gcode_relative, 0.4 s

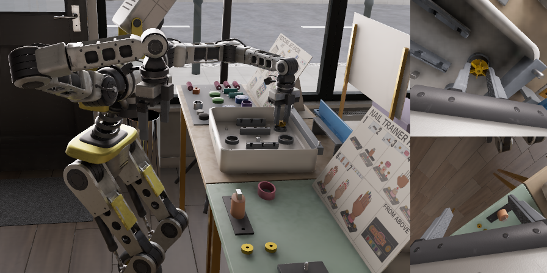R 295 -360 265, 0 0 -100, 0 100 0, 110. L 502 305 64, 0 0 -100, 68 73 0, 32. Base. Camera 765 -1352 740, -29 86 -42, 94 34 4

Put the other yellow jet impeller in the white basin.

T2 G91 G1 X0.0 Y0.2 Z-14.2 A0.0 B0.0 C0.0 S23.9
